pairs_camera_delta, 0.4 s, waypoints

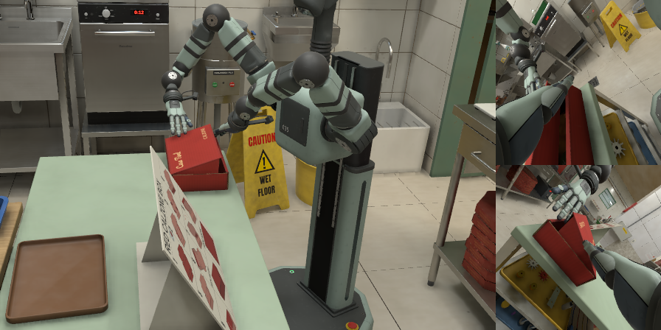R -231 -101 1929, 0 98 19, 21 18 -96, 22, tips 46 87 63, 25 119 83, 4 125 90, -15 122 82. L -52 -49 1819, -5 90 44, 53 40 -75, 25, tips 47 -87 63, 22 -121 81, 4 -129 86, -14 -121 82. Base. Camera 1674, 5 -90 -44

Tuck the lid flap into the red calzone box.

R: position x=-1 y=+6 z=+4 rotation rx=+0.5 ry=-0.4 rz=+0.1 grip=-1 thumb thumb_x=+0 thumb_y=+0 thumb_z=+0 index index_x=+0 index_y=-4 index_z=+4 middle middle_x=+0 middle_y=+4 middle_z=-6 ring ring_x=+0 ring_y=-1 ring_z=+1 | L: position x=+11 y=+1 z=+2 rotation rx=-0.6 ry=+0.4 rz=-0.3 grip=+1 thumb thumb_x=+1 thumb_y=+0 thumb_z=+0 index index_x=+0 index_y=+0 index_z=+0 middle middle_x=+0 middle_y=+0 middle_z=+0 ring ring_x=-3 ring_y=-3 ring_z=-3 | base forward=+0 left=+0 turn_left=+0.0
